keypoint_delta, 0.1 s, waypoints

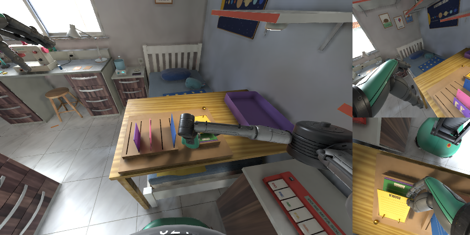R 104 461 369, 30 46 84, -1 88 -48, 3, tips 14 39 124, 23 56 125, 6 57 125, -10 43 56, -22 42 51. L -401 100 375, 41 87 26, -3 30 -95, 96, tips 15 12 123, 21 -106 124, 4 -106 125, -13 -107 122, -28 -104 102. Base. Head -2 41. Camera 555, 0 69 73, 100 0 0

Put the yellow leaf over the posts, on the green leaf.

R499498490500488507500519489t501489500i500509500m500507501r500499504l500499503 L500500499499500501500500501t500500500i500500500m500500500 B500500500 E502499
